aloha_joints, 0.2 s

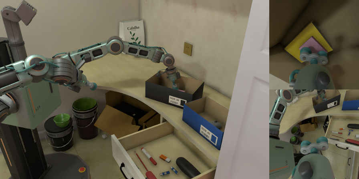R joints 145 47 65 113 26 -45 121, 451 -90 504, 6 76 -64, 96 -21 -17, 40. L joints 115 22 -6 46 -11 -52 5, 739 476 232, 29 -7 -95, -30 94 -16, 40. Torso joints 494. Camera 882 -830 933, -27 84 -48, 96 29 -2
[2.005, 0.388, -0.104, 0.804, -0.187, -0.914, 0.088, 1.00, 2.529, 0.828, 1.136, 1.973, 0.452, -0.778, 2.120, 1.00, 0.494]

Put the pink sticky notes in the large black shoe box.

[2.148, 0.366, -0.153, 0.928, -0.177, -0.909, 0.084, 1.00, 2.530, 0.829, 1.136, 1.974, 0.452, -0.778, 2.121, 1.00, 0.494]
